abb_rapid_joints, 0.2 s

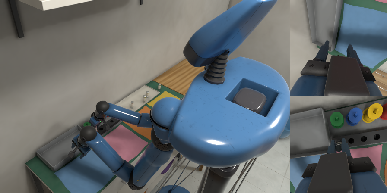R joints -34 38 69 -12 -89 32, 634 102 82, 38 0 -93, 0 -100 0, 21. L joints 16 10 124 7 -108 -102, 522 312 134, 45 0 -89, -89 0 -45, 60. Torso joints 587. Base. Camera -190 759 1113, 46 -66 -60, -79 -61 7
T_ROB_R: MoveAbsJ [-34.1,38.2,69.4,-12.3,-89.0,31.9], vmax, fine, tool0;
T_ROB_R: g_MoveTo 21.2;
T_ROB_L: MoveAbsJ [15.7,10.1,123.8,7.3,-107.9,-102.0], vmax, fine, tool0;
T_ROB_L: g_MoveTo 60.1;
Set_torso [586.7];
Set_base [0.0,0.0,0.0];

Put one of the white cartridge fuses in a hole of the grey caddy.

T_ROB_R: MoveAbsJ [-34.1,38.3,68.6,-12.3,-88.3,32.1], vmax, fine, tool0;
T_ROB_R: g_MoveTo 14.6;
Set_base [0.0,0.1,0.0];
